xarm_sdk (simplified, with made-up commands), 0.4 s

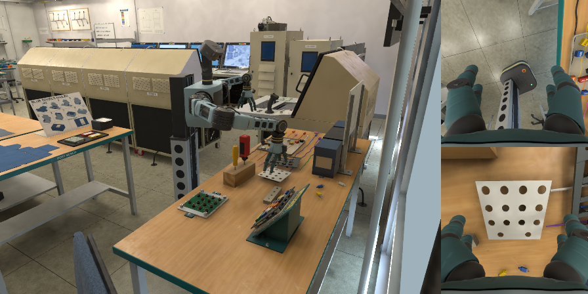R 487 -246 67, 0 0 -100, 39 92 0, 112, tips 19 -81 121, 19 81 121, -19 81 121, -19 -81 121. L 202 470 197, 0 0 -100, 86 -50 0, 112, tips 19 66 131, 19 -66 131, -19 -66 131, -19 66 131. Base. Camera 589 -1694 703, -25 90 -35, 97 26 -1
right.set_servo_cartesian([486.7, -246.1, 66.5, -179.9, -0.1, 157.3])
right.set_gripper_position(850)
right.move_thumb(18.6, -81.0, 121.3)
right.move_index(18.6, 81.0, 121.4)
right.move_middle(-18.6, 81.0, 121.4)
right.move_ring(-18.6, -81.0, 121.4)
left.set_servo_cartesian([201.8, 470.1, 197.0, -179.8, -0.1, 59.8])
left.set_gripper_position(850)
left.move_thumb(18.6, 66.1, 131.1)
left.move_index(18.6, -66.1, 131.0)
left.move_middle(-18.6, -66.1, 131.0)
left.move_ring(-18.6, 66.1, 131.0)
base.move(0.0, 0.0, 0.0)

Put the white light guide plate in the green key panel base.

right.set_servo_cartesian([484.4, -245.6, 36.3, -179.9, -0.1, 157.3])
right.move_thumb(18.6, -81.4, 121.9)
right.move_index(18.6, 80.8, 121.9)
right.move_middle(-18.6, 80.8, 121.9)
right.move_ring(-18.6, -80.8, 121.9)
left.set_servo_cartesian([201.9, 470.0, 196.9, -179.9, -0.2, 59.8])
